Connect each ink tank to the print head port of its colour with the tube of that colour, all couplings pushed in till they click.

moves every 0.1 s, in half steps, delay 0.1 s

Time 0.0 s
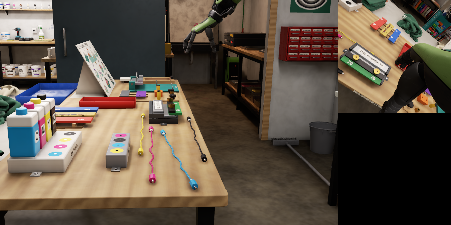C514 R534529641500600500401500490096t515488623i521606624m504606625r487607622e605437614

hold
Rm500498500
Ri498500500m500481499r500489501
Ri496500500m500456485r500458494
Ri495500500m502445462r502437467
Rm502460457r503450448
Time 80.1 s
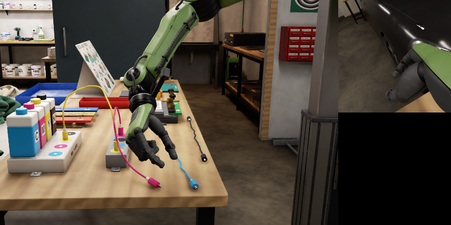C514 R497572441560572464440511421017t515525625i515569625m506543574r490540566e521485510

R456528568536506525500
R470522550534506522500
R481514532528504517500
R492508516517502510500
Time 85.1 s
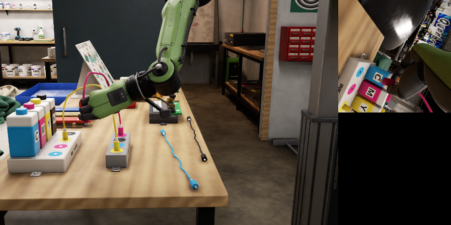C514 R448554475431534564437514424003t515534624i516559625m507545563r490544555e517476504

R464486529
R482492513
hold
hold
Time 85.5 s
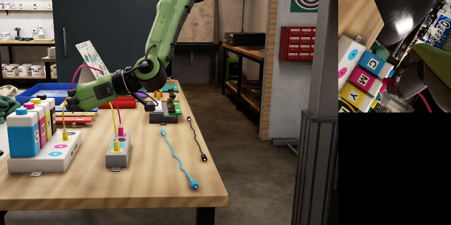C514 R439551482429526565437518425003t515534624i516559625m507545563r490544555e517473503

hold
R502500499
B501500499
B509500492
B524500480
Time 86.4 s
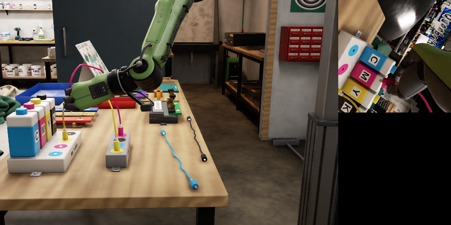C514 R437551484435526571431518430003t515534624i516559625m507545563r490544555e516473499

B537498467
B520499481
R502498506
R502496503
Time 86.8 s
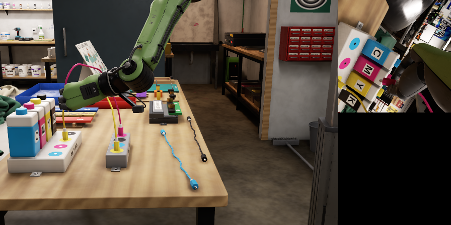C514 R434551487442526578424518437003t515534624i516559625m507545563r490544555e515473496

hold
hold
hold
R500500497
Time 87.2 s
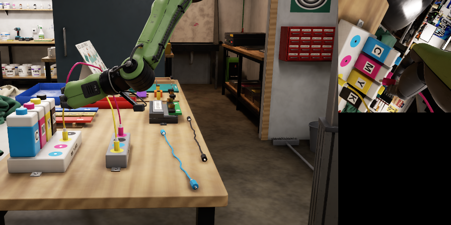C514 R435551488442526577424518437003t515534624i516559625m507545563r490544555e515474496

hold
hold
hold
hold
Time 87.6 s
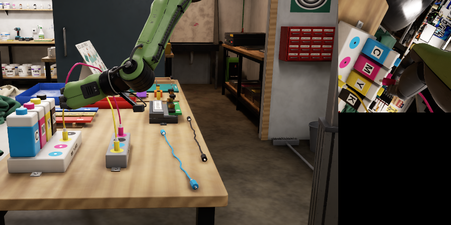C514 R435551488442526577424518437003t515534624i516559625m507545563r490544555e515473496

hold
R500510500e500512500
R501528502e500528500
R500546500e501546502
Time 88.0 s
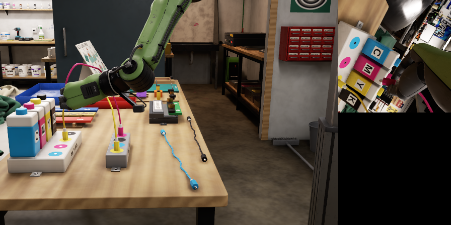C514 R435551487442526577424518437003t515534624i516559625m507545563r490544555e515474496

R499554498e502554503
R499554498e502554503
R500546500e500546500
R500532500e498532497
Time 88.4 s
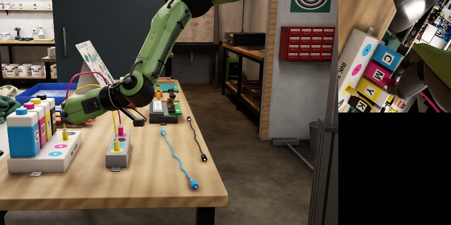C514 R435561487442527577424518437003t515534624i516559625m507545563r490544555e515484496

R500514500
R502502499
hold
hold
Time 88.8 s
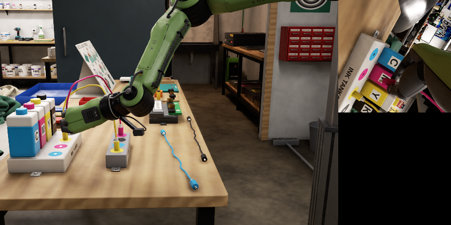C514 R435566487442526577424518437003t515534624i516559625m507545563r490544555e515489496

hold
R498504494503506498500
R499512486508510494500
R499520476513508488500
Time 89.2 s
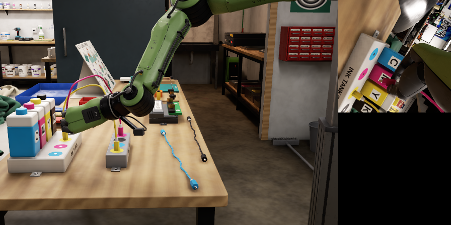C514 R435566487443525578424519438003t515534624i516559625m507545563r490544555e515490496

R494522469520502483500
R484518465526494478500
R473514468523488478500
R464506489495498494500
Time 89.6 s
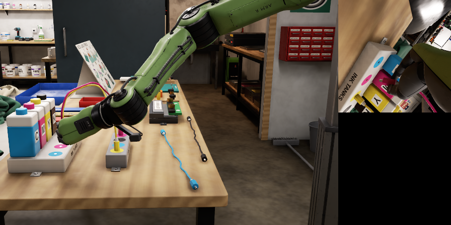C514 R433570481448521583425536444003t515534624i516559625m507545563r490544555e519504494

R460498513467510512500
R466490531454516522500t503520493
R476488535452518523500
R486486538455516524500
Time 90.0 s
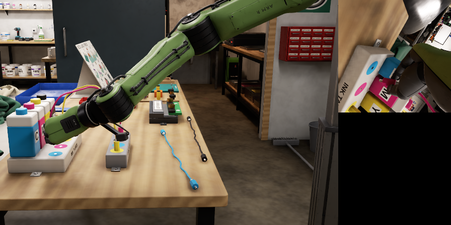C514 R426571482450532581422524442003t515534624i516559625m507545563r490544555e519506491

R490490537458514521500
R491510532464510509500
R496532528473508500500
R508530534487512500500
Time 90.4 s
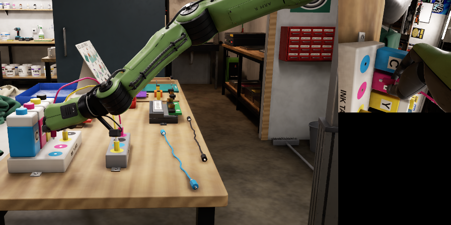C514 R423571489453549573415497448003t516534624i516559625m507545563r490544555e518501494

R517516540500516503500
R513504528502512503500
R507500510501506502500
hold
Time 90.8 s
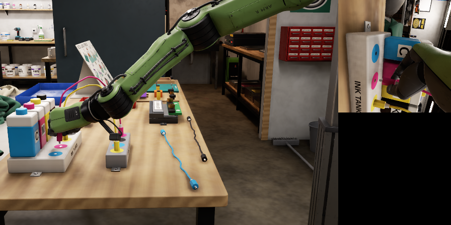C514 R425575496459553574411494455003t516534624i516559625m507545563r490544555e520504495

R502500499
R500500500500498500500
R501502502502486496500
R503504500501478492500
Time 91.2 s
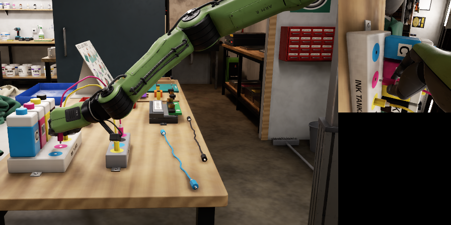C514 R426575496460553575410494456003t516534624i516559625m507545563r490544555e520504495

R504506502501482492500
R500506500499494496500
R500508500
R500508500499502498500
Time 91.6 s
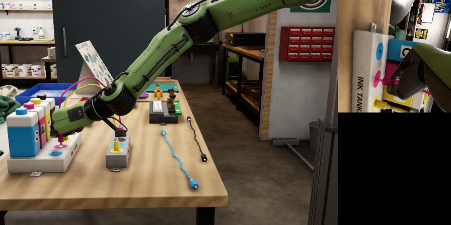C514 R426576497454554570416498446003t516534624i516559625m507545563r490544555e519500498

R500506500
R500504500500502500500
hold
hold
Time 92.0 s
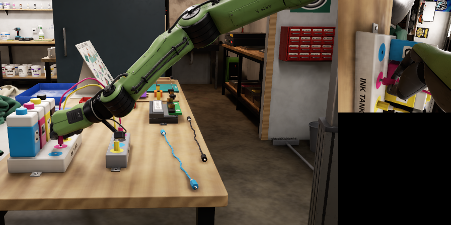C514 R426577496455555571415499447003t516535624i516559625m507545563r490544555e520503497

hold
R500504500496506501500t503526489i505475489
R500508500491514504500t503527488i505474488
R503510500491516504500
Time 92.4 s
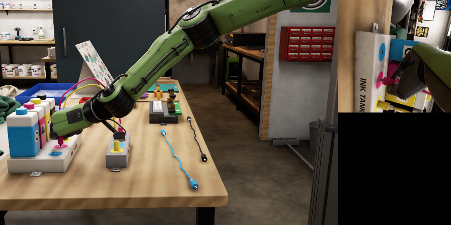C514 R425577497456555571414498449002t515535624i516559625m507545563r490544555e520503497

R503510500491514504500
hold
hold
hold
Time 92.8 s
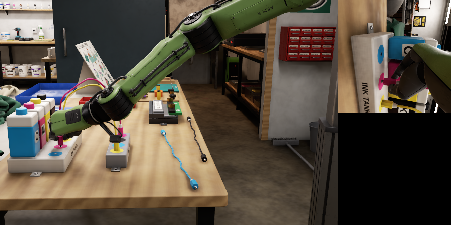C514 R426578496461558572410492457001t514536624i516560625m507545563r490544555e521506495

R501512504494506499500t507531485i507467483
R500516507490510503500t507532484i507466482
R502518506487512502500
R504518505487510502500t508532484
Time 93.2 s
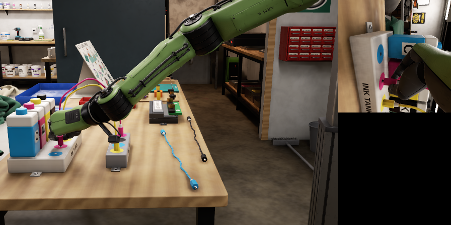C514 R426579497463560571409490461001t513537623i516560625m507545563r490544555e521507494

R504518505
R502518503
hold
Rt507532484
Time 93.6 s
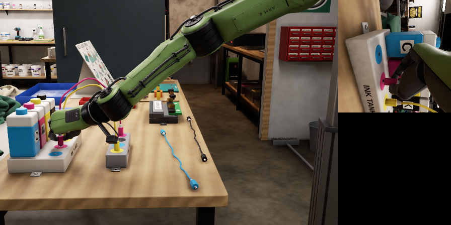C514 R426579497465563569407486466000t512537623i515561625m507545563r490544555e521508493

Rt507533483i507464480
R504518502496502498500t510541475i510457472
R504520502493506500500i510455471
R507522502490508500500i511454470
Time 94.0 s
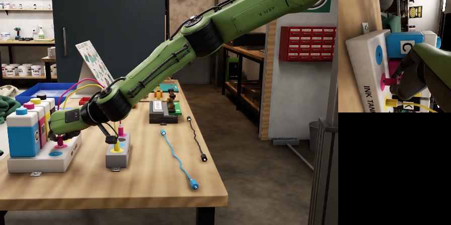C514 R426579497465563569407485466000t510539622i515562625m507545563r490544555e521508493

R505522504490506500500t512536478i511452469
R504522505493504498500t513534479i512450467
Rt513532481i512449467
Rt512534478i511450470
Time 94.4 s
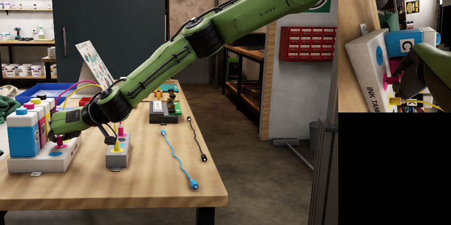C514 R426580497466566567406482471000t508544620i515566625m507545563r490544555e521509492

hold
Rt512531482i510454475
R501516502502498496500t506514494i504477493
R497512500508494494500t501499500i500499500
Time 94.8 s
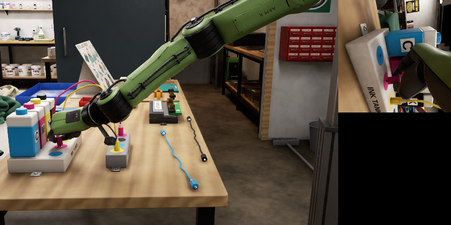C514 R426581497467567567406482471000t507545619i515566625m507545563r490544555e521509492

R497510500511488492500t501498501i500501500
R496506498514484489500t502499500
R495502496516484491500t502501500
R498498497514486492500
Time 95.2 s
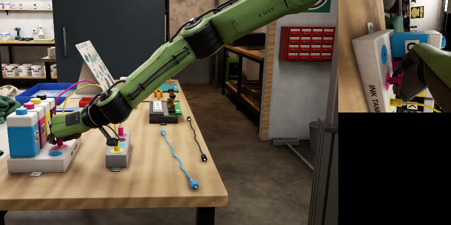C514 R426582497465563569408488464001t506540621i515567626m507545563r490544555e522509493

R500490497515482494500t502504499i500498500
R500480497519476496500t502505498i500496500
R500472497516476498500
R502468496508484501500t501506498
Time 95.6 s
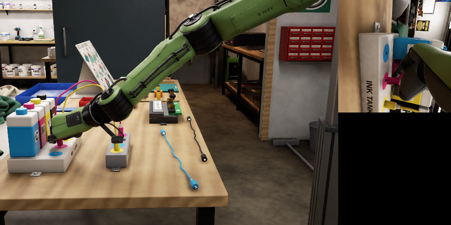C514 R426580497460558571412496453002t508539621i515567626m507545563r490544555e521506496

R502474496502492503500t501506497
R503490498
R502500499500498500500
Rt501496501m500500502r500499502
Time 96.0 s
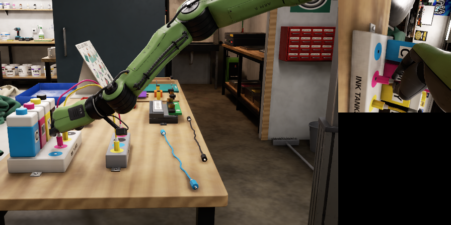C514 R426575496453554570417499444000t509544619i515564626m507545563r490544555e518498498

R500500500t502495502
Rt502494502
Rt501494502m500500502r500499501
Rt502493503m500498504r500498504
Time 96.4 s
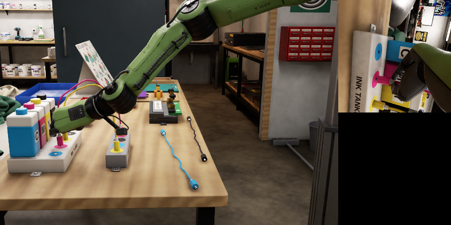C514 R426575496452554569417499444000t510540620i515564626m507545564r490543557e518498498

R500498500t505496504i501494500m499499509r500498509
R499498496
R500498493t503502501
Rt501504499i501494498r500500501
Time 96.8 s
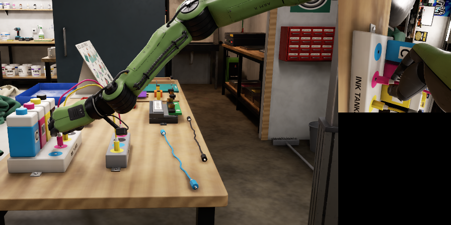C514 R426575496452554569417499444003t514534624i516560626m506543572r490540565e518498498

R502498499t500502500i500499500m500500501
hold
Rt500501500i500499500
Rt501507498i501493498m500500498r500500498
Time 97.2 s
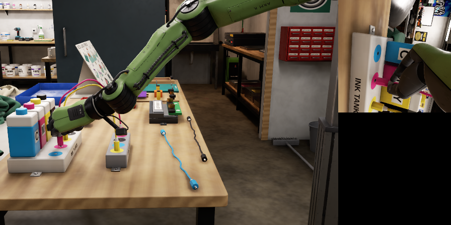C514 R426575495452554569417499444000t515536624i516558626m506543574r490540566e518497498

Rt500508498i501492497m500500497r500500497
Rt500505498i501494498m500500497r500500497
Rt500503499i500496499m500500497r500500497
Rt500505498i501494498m500500497r500500497
R500502500t501510497i502489496m500500497r500500497
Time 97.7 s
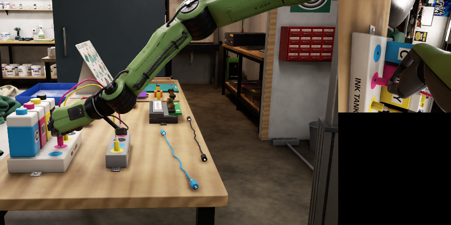C514 R426575495452554569417499444000t515537624i516556625m506544571r490540563e518497498

R501504502m500500497r500500497
Rm500500497r500501497
R501504504500502500500m500500497
R501506504t501510497m500500497r500501498
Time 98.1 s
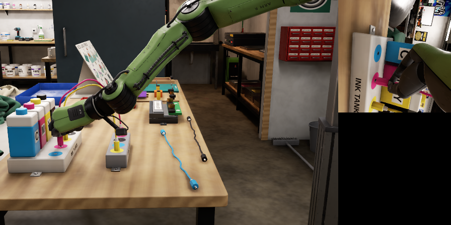C514 R426575495452554570417499444000t515538624i516555625m506544568r490540559e518498498

R501508504498506501500m500500497r500501498
R501510504494510502500
R501514504492512503500m500501498r500501499
R504516505492514503500
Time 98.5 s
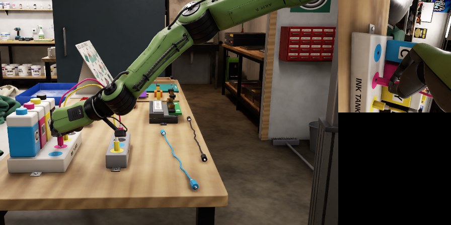C514 R426575496454554571415497448000t514538624i516556625m506544564r490542556e519500497

R504518505491512502500
R502518503494508499500
hold
R502516506
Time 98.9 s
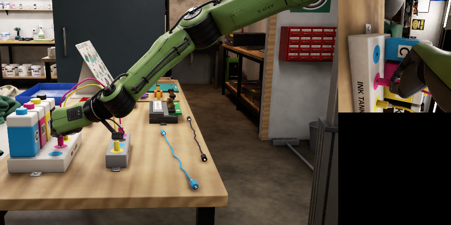C514 R426576496458556572411492455000t512539623i516556625m506545563r490543556e520503496

hold
hold
hold
hold
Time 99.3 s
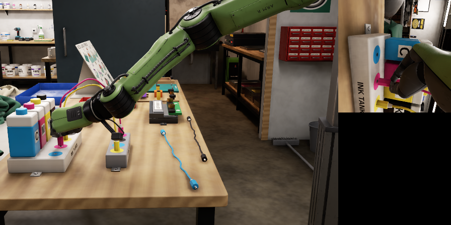C514 R426576496459556572411492455000t512539623i516557625m506545563r490543556e520504496

R500520507496504498500t505511496i503486495
R500524510492510499500t505513495i503484494m500500501r500500501
R503528510487512500500
R503530510487512500500t504509497i502487495m500499502r500499502
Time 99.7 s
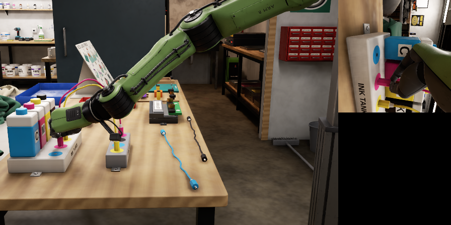C514 R426577496461558571409490459000t512540623i516557626m506545563r490543556e520505495

R503526510492508499500t504509497i502486495m500499502
Rt504504499i501492497m500499503r500499502
R503526510
Rm500500503r500499503
R503522510501498494500t504503500i501491498
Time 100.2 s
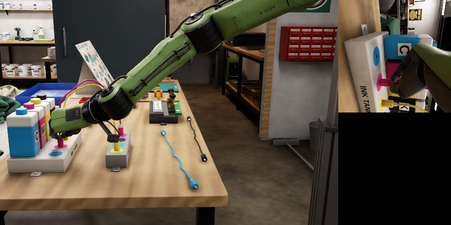C514 R426577496463561570408486463000t511540623i516558625m506544566r490542559e521507494

R502510509513482490500t504499501i501495499m500500502r500500503
R500494503524468489500t504491501i500504499m500500502r500500504
R510476483521470494500t503486501i500509500m500500502r500499505
R526462458511480504500t501487501i499511500m500500502
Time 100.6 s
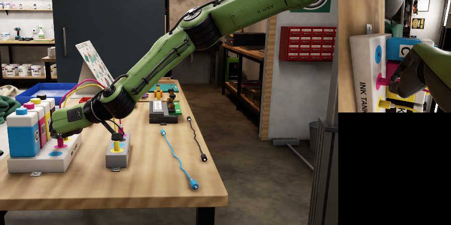C514 R426577496459558571411491455000t513539624i516558626m506544569r490541562e520502497

R551466427502498513500i499507500m500500502
R569478409498514517500t500497500m500500502
R581492402488522514500m500500502
R587502405479524508500m500500502
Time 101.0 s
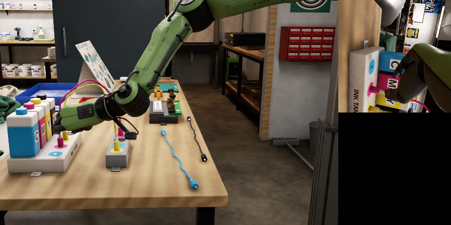C514 R435570483450550571415489448016t515525625i515568625m506544572r490540566e516493497

R594506412471518504500m500500502
R599506416467510502500
R602506419463502498500
R600508420459496496500
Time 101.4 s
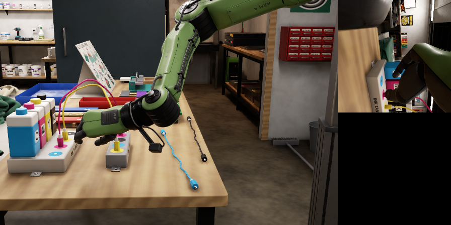C514 R455571464457562566410477463016t515525624i515569625m506543574r490540566e518499496

R601510422456494491500
R600510423453492487500
R603510423452492483500
R601508425450492480500
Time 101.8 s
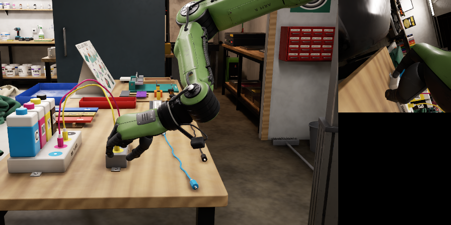C514 R476573446459581541410471467016t515525624i515569625m506544574r490540566e519500497

R603510423448490474500
R601510425447488469500
R598508427448486464500
R593506431450484460500
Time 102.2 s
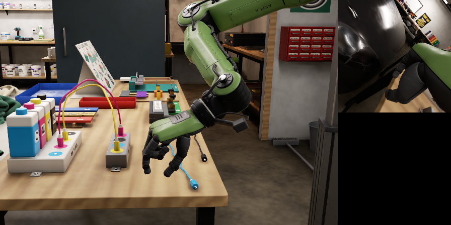C514 R497575429473596506407476471016t515525624i515569625m506544574r490540566e520501499

R582504439456482458500
R569502449464480459500
R550502460478480464500
R536500471486482471500
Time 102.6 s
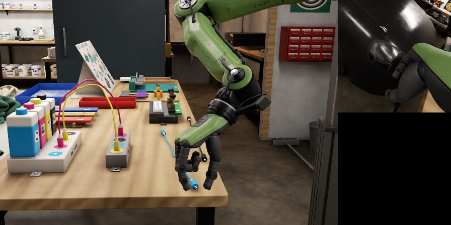C514 R516575415502597474407493464016t515525624i515569625m506544574r490540566e516493497

R520500483495490484500e482460466
Re489480478
hold
R500500500500500500500
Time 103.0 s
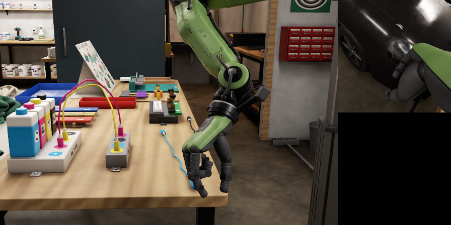C514 R521575411518594469410503457016t515525624i515569625m506544574r490540566e512485490

B500500499
B496500493
B490500480
R500500503 B482501462
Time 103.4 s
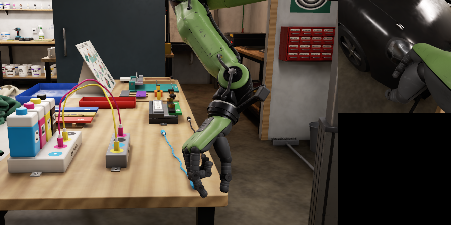C514 R521575411518593469410503457016t515525624i515569625m506544574r490540566e512485491

B475501444
B469502432
R501498504 B464503422
B462504415
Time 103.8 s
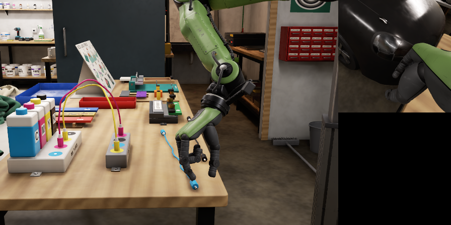C514 R517576435514594468405503468016t515525624i515569625m506544574r490540566e517485515

R501498502 B461504415
B461504417
B462504422
B467504430
